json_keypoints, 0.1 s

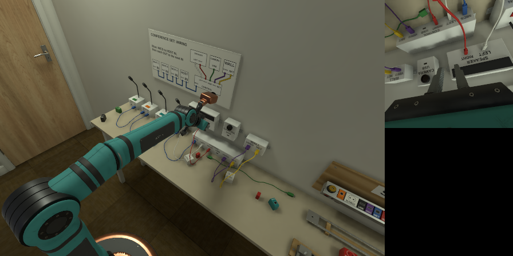R 772 137 239, 74 7 -67, -10 99 0, 27. Base. Camera 180 -367 880, 53 54 -65, 74 -67 5
{"arm": {"points": [684.1, 128.5, 319.4, 774.9, 114.2, 238.7, 770.1, 160.6, 238.6]}, "base": [0.0, 0.0, 0.000]}

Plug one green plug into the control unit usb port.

{"arm": {"points": [658.0, 68.2, 349.8, 747.0, 38.9, 269.6, 747.1, 96.3, 269.3]}}
